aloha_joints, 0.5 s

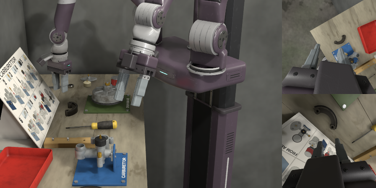R joints 25 29 34 100 2 16 128, 386 -336 947, 3 -1 -100, -44 90 -2, 34. L joints 20 -7 36 104 1 22 -1, 442 323 1153, 39 14 -91, 33 -94 0, 49. Torso joints 815. Base. Camera 935 1192 1583, -48 -79 -39, -85 52 0
[0.344, -0.116, 0.630, 1.811, 0.015, 0.386, -0.014, 0.52, 0.430, 0.511, 0.586, 1.738, 0.028, 0.273, 2.232, 0.36, 0.815, 0.000, 0.000, 0.000]

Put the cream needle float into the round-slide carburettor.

[0.343, -0.116, 0.630, 1.811, 0.010, 0.385, -0.009, 0.52, 0.773, 0.568, 0.575, 1.679, -0.016, 0.287, 2.097, 0.33, 0.815, 0.000, 0.000, 0.000]
